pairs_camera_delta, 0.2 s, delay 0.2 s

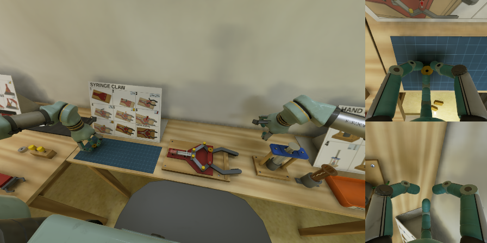R 413 42 608, 16 34 93, 55 -81 20, 29, tips 0 -22 133, 19 11 132, -19 11 133. L -483 130 669, 0 71 71, 94 -24 24, 19, tips 0 18 145, 14 -8 145, -16 -9 145. Base. Camera 580, 0 -71 -71

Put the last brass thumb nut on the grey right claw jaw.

R: position x=+0 y=+0 z=+0 grip=+1 thumb thumb_x=+0 thumb_y=-1 thumb_z=-1 index index_x=+0 index_y=+0 index_z=+0 middle middle_x=+1 middle_y=+0 middle_z=+0 | L: position x=+27 y=-22 z=-29 rotation rx=+3.2 ry=-4.4 rz=-3.7 grip=-15 thumb thumb_x=+0 thumb_y=-11 thumb_z=-5 index index_x=-14 index_y=+7 index_z=-8 middle middle_x=+14 middle_y=+8 middle_z=-7 | base forward=+0 left=+0 turn_left=+0.0
